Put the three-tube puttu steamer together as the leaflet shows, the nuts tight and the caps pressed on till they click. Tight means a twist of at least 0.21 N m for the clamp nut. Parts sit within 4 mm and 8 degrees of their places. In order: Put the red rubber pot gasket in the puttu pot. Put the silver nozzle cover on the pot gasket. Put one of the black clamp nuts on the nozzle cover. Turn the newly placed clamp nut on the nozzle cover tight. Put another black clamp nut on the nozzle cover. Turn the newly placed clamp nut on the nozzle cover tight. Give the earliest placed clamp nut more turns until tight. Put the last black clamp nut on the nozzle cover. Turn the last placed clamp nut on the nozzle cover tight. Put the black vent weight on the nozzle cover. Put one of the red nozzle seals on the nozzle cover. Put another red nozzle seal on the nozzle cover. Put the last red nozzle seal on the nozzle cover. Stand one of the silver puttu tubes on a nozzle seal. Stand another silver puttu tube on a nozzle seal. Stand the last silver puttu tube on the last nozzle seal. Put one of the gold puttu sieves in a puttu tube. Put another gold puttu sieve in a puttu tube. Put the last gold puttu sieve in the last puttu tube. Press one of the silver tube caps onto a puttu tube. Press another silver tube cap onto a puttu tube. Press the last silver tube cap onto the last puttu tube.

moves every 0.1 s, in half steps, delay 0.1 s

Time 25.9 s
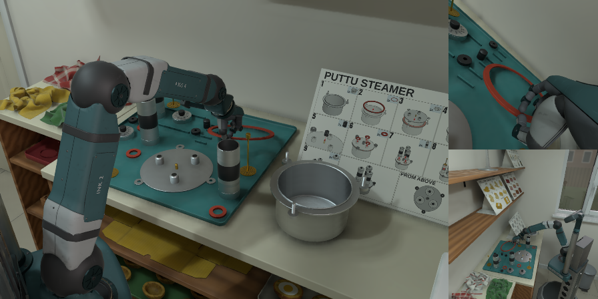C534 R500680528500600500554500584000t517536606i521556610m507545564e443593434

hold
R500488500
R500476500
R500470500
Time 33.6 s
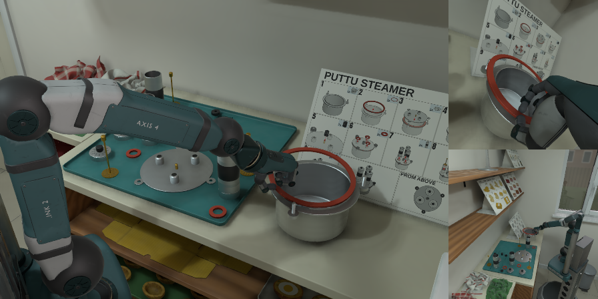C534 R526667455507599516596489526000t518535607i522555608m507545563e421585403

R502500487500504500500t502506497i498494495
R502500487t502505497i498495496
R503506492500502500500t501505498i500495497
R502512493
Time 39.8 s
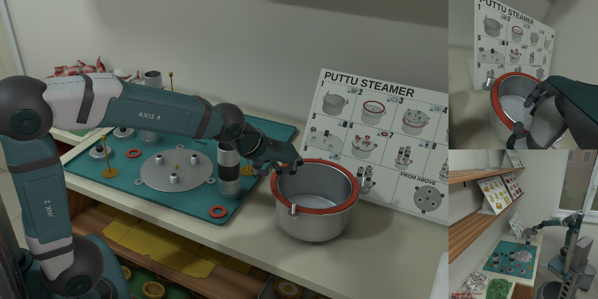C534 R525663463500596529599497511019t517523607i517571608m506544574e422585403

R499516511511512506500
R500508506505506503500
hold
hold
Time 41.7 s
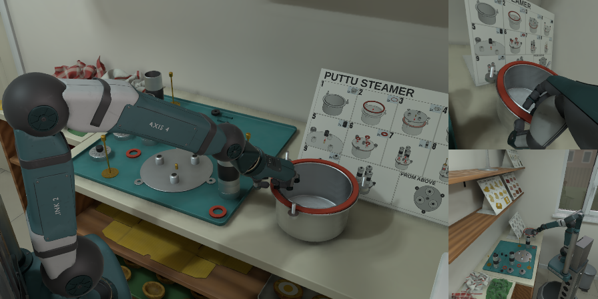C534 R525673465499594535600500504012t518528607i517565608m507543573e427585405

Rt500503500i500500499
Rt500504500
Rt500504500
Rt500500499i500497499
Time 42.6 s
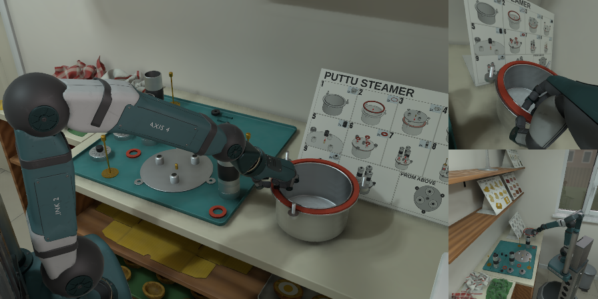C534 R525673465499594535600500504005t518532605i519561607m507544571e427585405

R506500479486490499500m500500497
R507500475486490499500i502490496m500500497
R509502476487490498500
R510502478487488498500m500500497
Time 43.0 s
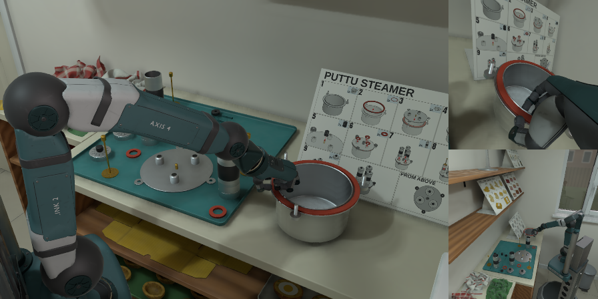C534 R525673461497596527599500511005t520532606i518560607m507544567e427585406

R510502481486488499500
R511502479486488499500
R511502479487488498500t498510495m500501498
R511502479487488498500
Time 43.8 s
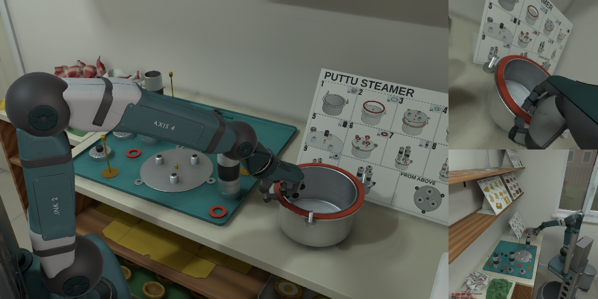C534 R528673452498600508596500528005t520532606i519560608m507545562e428585406

R513504478488486495500
R511504477488488495500
R513504478489488496500
R511504477489488496500
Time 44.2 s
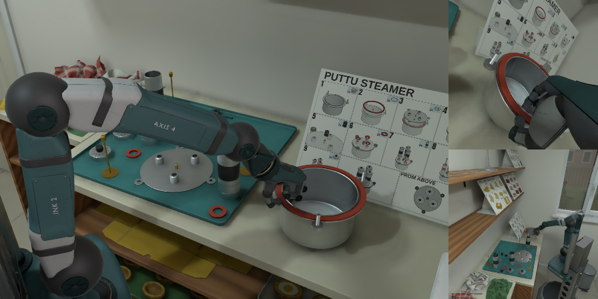C534 R529673448501600499593499537005t520532606i519560608m507545562e428585405

R513504475488488495500
R513504475488488495500
R513504475488488495500
R514504474488488495500
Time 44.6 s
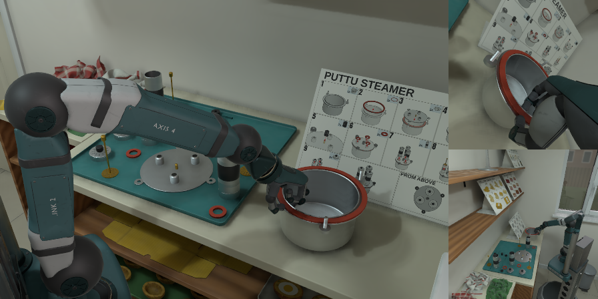C534 R531673444505599491589500545005t519532605i519560608m507545562e428585405

R515504471488488492500
R515504471488488492500
R513504473489490494500t498509497i502490494
R512504474490492495500
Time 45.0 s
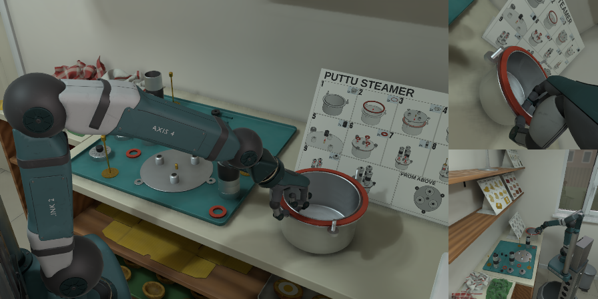C534 R532673439511598484585499552005t519533606i519560608m507545562e428585405

R510504481
R506504489497498500500
hold
hold
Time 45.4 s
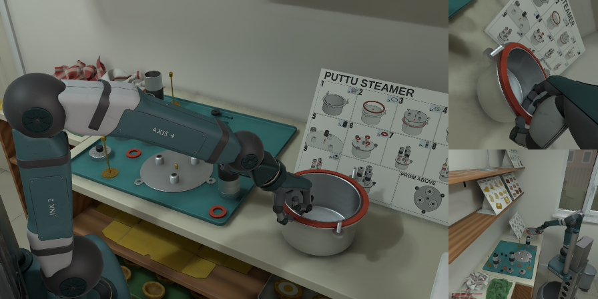C534 R534673436514597479582500557005t518532606i520561608m507545562e428585405

R502500499
hold
hold
hold
R500500500
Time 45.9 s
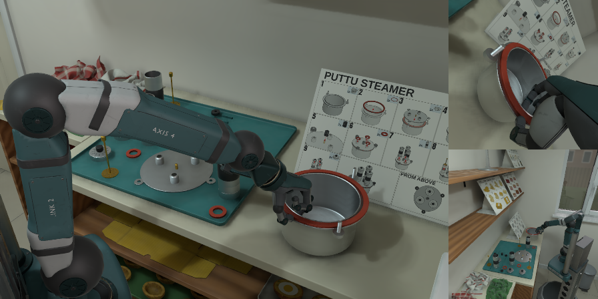C534 R534673436514597479582500557005t518532606i520561608m507545562e428585405

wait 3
Rt500508496
Rt500504498i500495497
Rt500499500i500501500
Rt500497500i500502500
Rt500495501i500504500
Rt499490501i499510500m500499503
Ri498509500m500499506
Rt500496499i498505499m500500507
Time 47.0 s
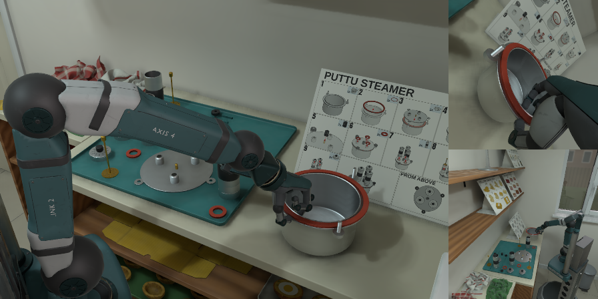C534 R534673436514597479582500557011t517528607i520564608m507545563e428585405

Rt500500499m500500506
R502490499i499500500m500500506
R503476495
R503466495
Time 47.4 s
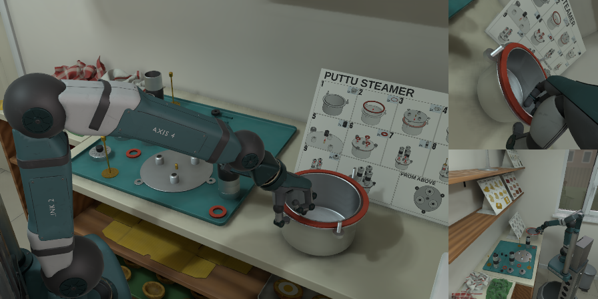C534 R534673436514597479582500557020t517522606i518571607m507544571e427585405

R500464497
R500474500500500500500
hold
hold
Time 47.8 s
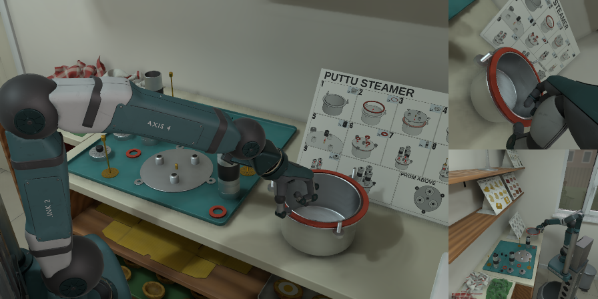C534 R534665435514597479582500557020t517523606i517571608m507544574e425585404

hold
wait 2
Rt501498505i499504506
Rt501488514i497515515
Rt502476517i498527515
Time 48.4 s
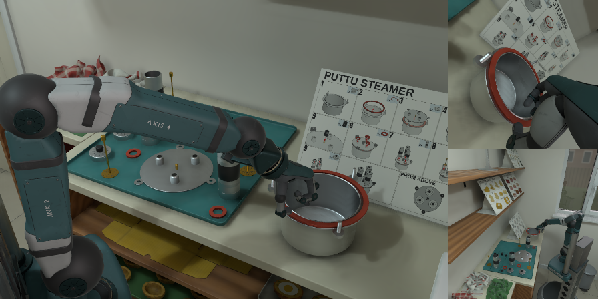C534 R534665435514597479582500557023t517521610i516574612m507544574e425585404

Rt501470510i500525508
Rt498479503
R500498500t497490499i501507499
Rt497495499
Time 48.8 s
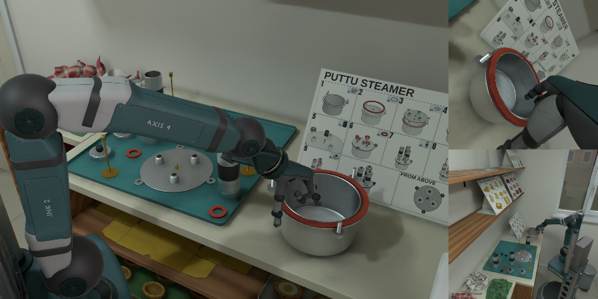C534 R534665435514597479582500557067t517491624i515603624m507544574e425585404

hold
hold
R487490522500494500500t500506501i500495501
R473476545500486500500t500511502i500490502
R460464570500480500500
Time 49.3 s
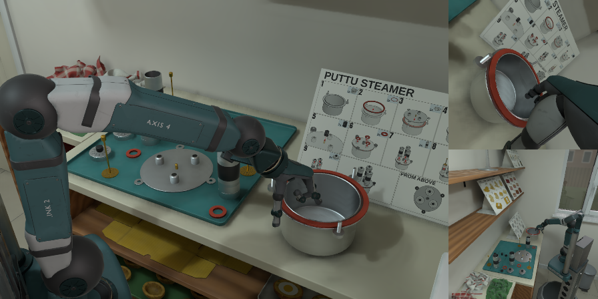C534 R534665436514597479582500557072t515488623i515605624m507544574e424585404

R451458583500476500500t500505501i500494501
R445456591502474499500t500510501i500490501m500500498
R442458594502474499500t500503500i500497500m499500500
R437464595504474499500t500509501i500491501m500500498
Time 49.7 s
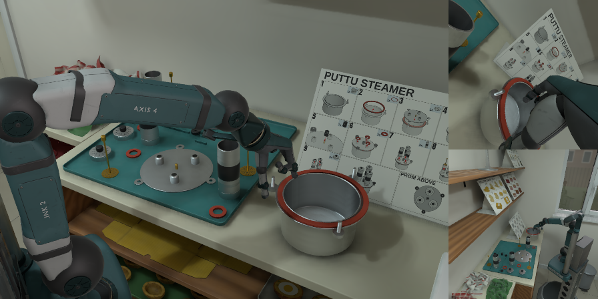C534 R526657450518597481573500569056t515498625i516594626m507544574e419585401

R432470595506474498500t500496499i500505499m500500501
R422476593509474495500
R415486588510474494500
R411498584512474495500m500500501
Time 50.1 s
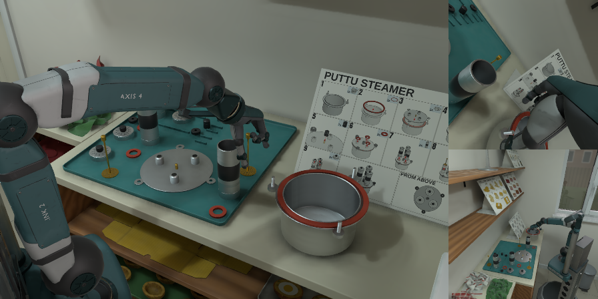C534 R513650468523596487558497581049t515503625i516591626m506544573e416585398

R407512579510474496500
R406526572507472499500
R404538566501470502500
R405550562495470504500
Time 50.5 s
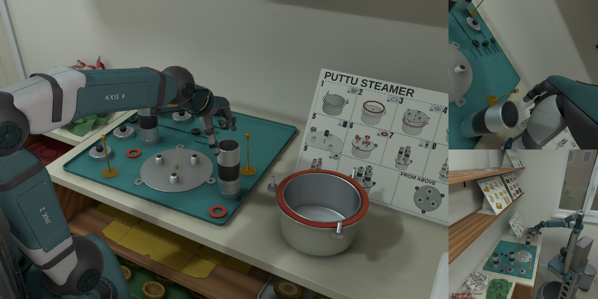C534 R496651485528596498542489590055t515499624i516595625m506544574e415586393

R407558558493470504500
R410564552490470504500
R412568548490470504500
R418576546491472502500
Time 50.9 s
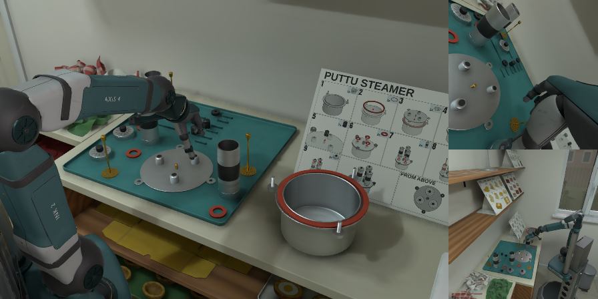C534 R476663497527596500520494598055t515499624i516595625m506544574e419585395

R429580541493476501500
R449572529496482501500
R466558519499488498500
R481532509
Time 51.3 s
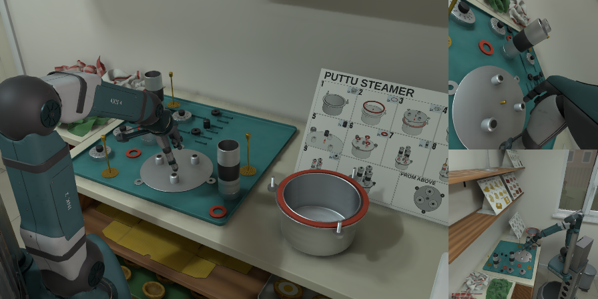C534 R464676504527596499504500600055t515499624i516595625m506544574e424585404

hold
R496502501
hold
hold
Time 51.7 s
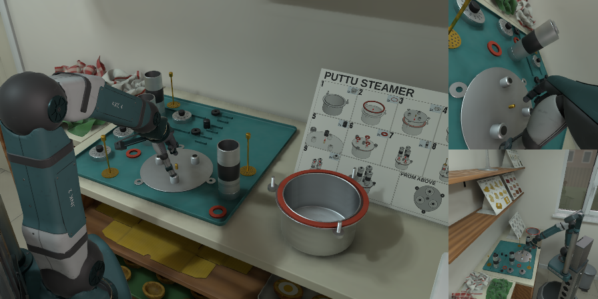C534 R461682506527596500500500600055t515499624i516595625m506544574e425585406

hold
R501518502
R503536503
R503542503
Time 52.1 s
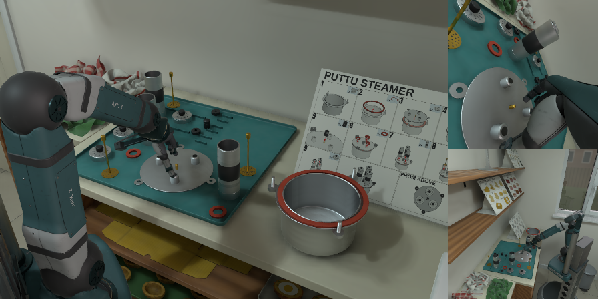C534 R461682506527596500500500600055t515499624i516595625m506544574e425585407

R501536502
R500522500
hold
hold
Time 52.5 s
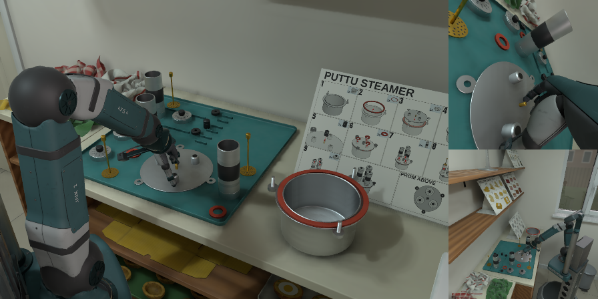C534 R461690507527596500500500600055t515499624i516595625m506544574e427585412

hold
R500500500t500506500i500494500
hold
Rt500506500i500494500
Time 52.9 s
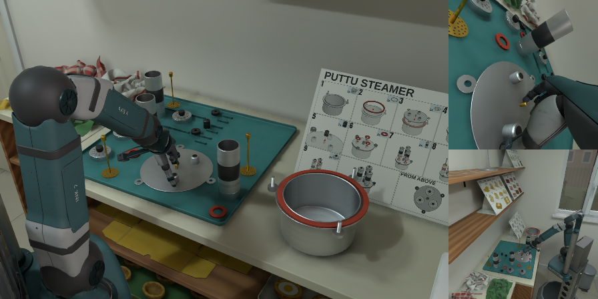C534 R461691507527596500500500600051t515502624i516591625m506544574e427585412

Rt500506500i500499500
Ri500494500
Rt500512500i500486500m500500497
Rt501520499i501479499
Rt501521499i501478499m500500497
R502492499t501523499i501477499m500500497
R500482500m500500497
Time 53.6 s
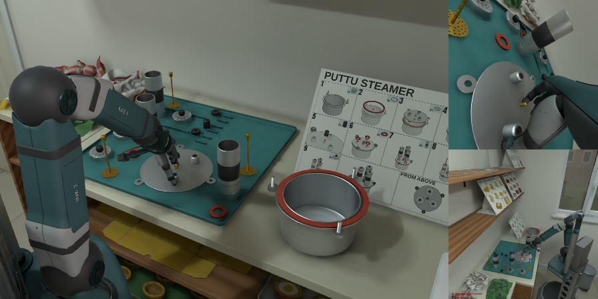C534 R461691507527596500500500600046t515505624i515588625m506544571e427585412

R500472500m500500497
R499468498m500500497
R499466498
R500468500m500500497
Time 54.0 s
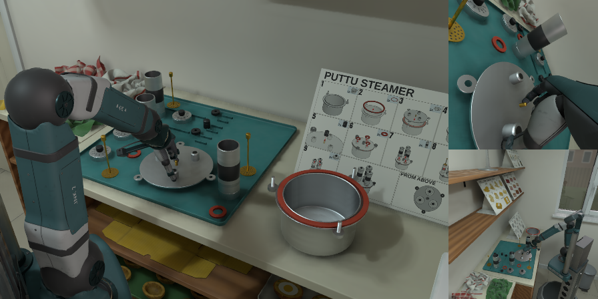C534 R461687507527596500500500600045t515505624i515588626m506544568e426585409

R500476500
R500486500m500500497
hold
hold
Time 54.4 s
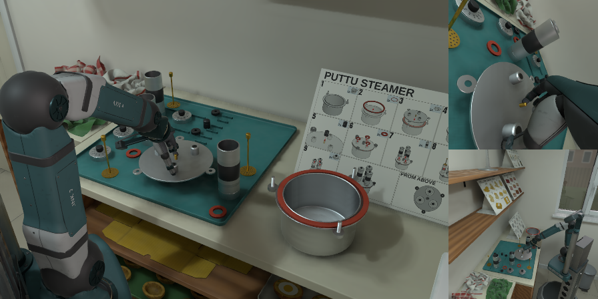C534 R462682506527596500500500600045t515505624i515588626m506544564e425585407

Rm500501499
R501484502
R505456503503502500500
R508428503
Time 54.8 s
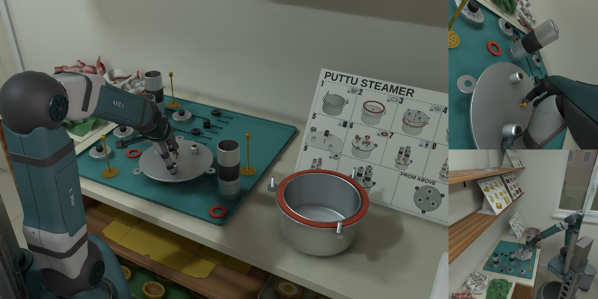C534 R462681507527596499500501600046t515505624i515588626m506545563e425585406

R510412505
R514406504500502500500
R520406501500506500500
R526408493501508502500
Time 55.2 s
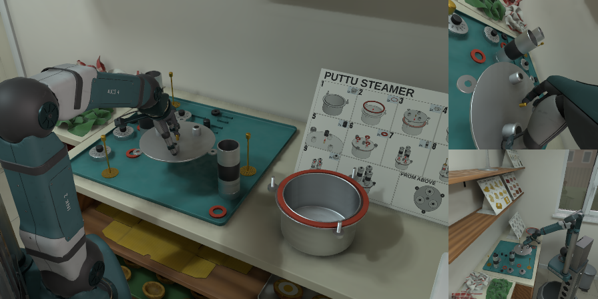C534 R464665508527596500502500600046t515505624i515588626m506545562e423585401

R536414484503512500500
R550426472503516500500
R562440461504520499500
R570456452504522499500
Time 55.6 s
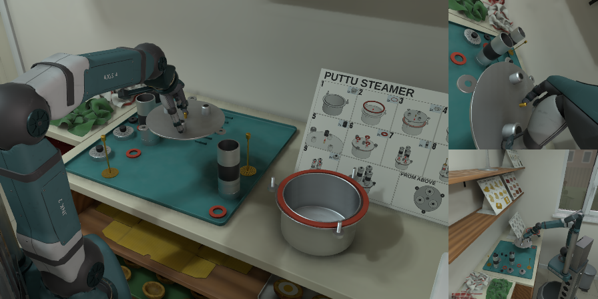C534 R471647505527596498510499599046t515505624i515588626m506545562e421585397

R574470445504524499500
R576484441504526499500
R578492440504528499500
R579498438503528500500
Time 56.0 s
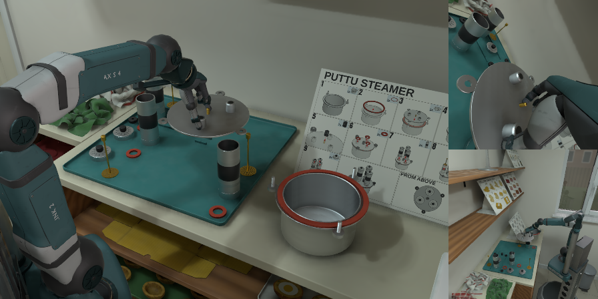C534 R483641496527596497525497597046t515505624i515588626m506545562e417586394

R581502437502526499500
R579508436502526499500
R578512437502526499500
R578514437500524500500
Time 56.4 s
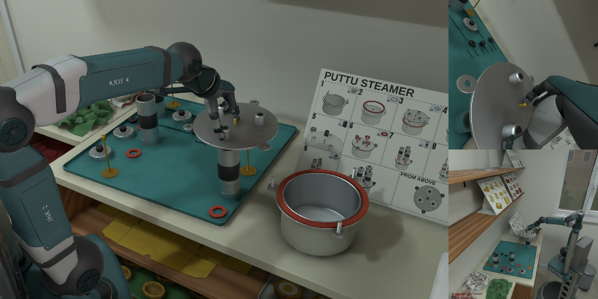C534 R501641482525597493545495589046t515505624i515588626m506545562e416586396

R578518437500524500500
R578520437500524500500
R576524438500522500500
R576526438497520500500
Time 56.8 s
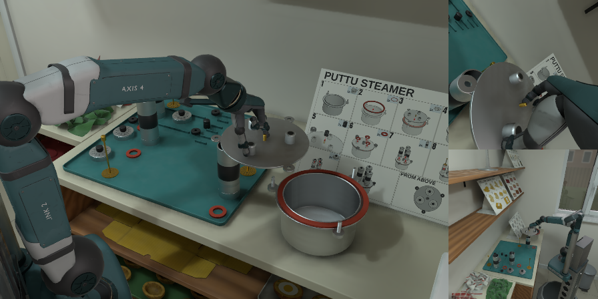C534 R516645470522597488560496580046t515505624i515588626m506545562e418585400

R576526438497520500500
R575526437500520500500
R573528438500520500500
R566524442500518500500
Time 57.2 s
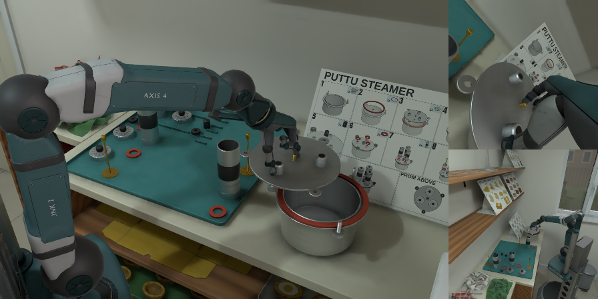C534 R531651458519597484571498570046t515505624i515588626m506545562e425585404

R556518451500514500500
R535512464500508500500
R518506481
hold
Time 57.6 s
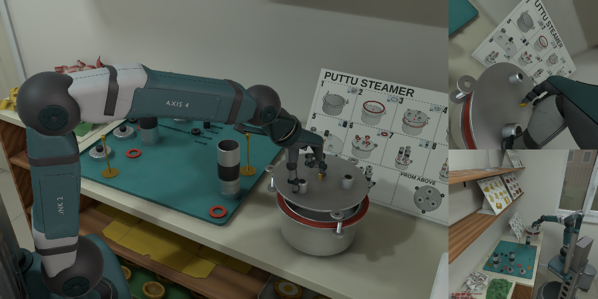C534 R542655448516597481578499562046t515505624i515588626m506545562e432585407

R500498497502500499500
hold
hold
R500504500
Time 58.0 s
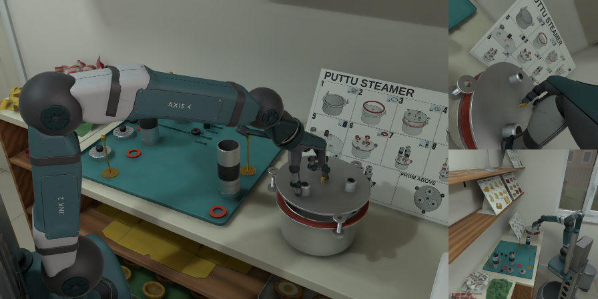C534 R543656447516597481579499562046t515505624i515588626m506545562e432585407

R500512500
R501514502
R503510503
R501504504
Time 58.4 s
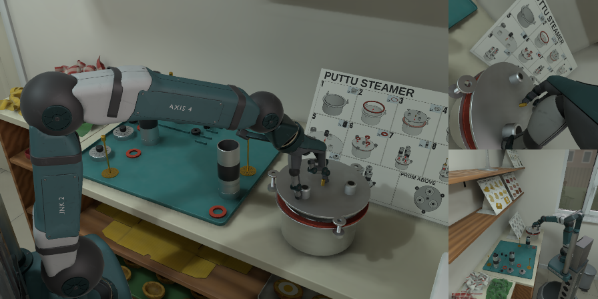C534 R543658447516597481579499562046t515505624i515588626m506545562e433585407

R497502505
R493500504
R492500499
R493500495
